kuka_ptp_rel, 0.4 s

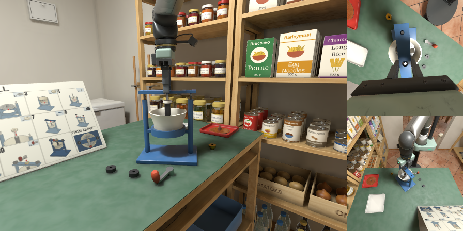R joints 11 37 -20 74 12 71 -67, 594 -241 240, -1 0 -100, -58 82 0, 32. Torso joints 579. Base. Camera 166 212 292, 65 -73 -22, -75 -66 -2

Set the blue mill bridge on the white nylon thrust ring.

PTP_REL {A1 -0.12, A2 0.86, A3 0.25, A4 1.71, A5 -0.08, A6 -2.63, A7 -0.09}
GRIP(0.0)
